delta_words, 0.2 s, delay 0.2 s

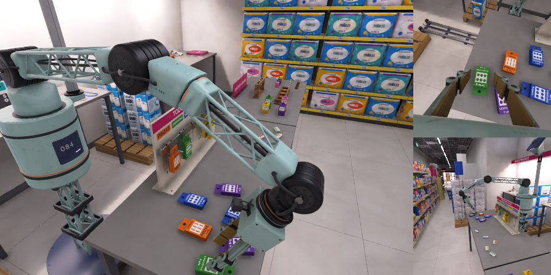R 25 627 425, -51 85 14, 26 0 97, 74. Base. Camera 1574, -1 50 87, 100 1 0

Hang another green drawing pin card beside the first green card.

R right 1 down 58 away 1 cw 1
